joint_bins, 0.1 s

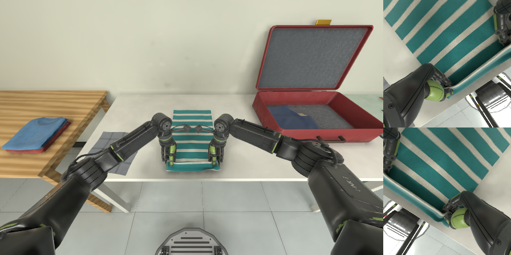R joints 63 28 -80 81 74 -85 50, 437 -102 31, -69 3 -73, 73 7 -68, 0, tips 10 45 122, 24 53 125, 5 60 128, -13 48 122, -28 51 110. L joints 51 21 -58 79 58 -98 44, 440 95 33, -69 -1 -73, -72 8 69, 0, tips 16 -36 126, 22 -52 126, 8 -51 127, -13 -47 121, -28 -49 109. Torso joints 415. Base. Head 0 46. Camera 105 0 625, 69 0 -72, 0 -100 0

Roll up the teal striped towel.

127 131 128 133 124 131 131 0 128 125 130 128 130 129 128 129 129 128 129 128 128 128 128 126 130 128 133 125 131 130 0 128 131 131 129 126 129 128 126 128 128 128 128 128 128 128 128 128 128 128 128 128
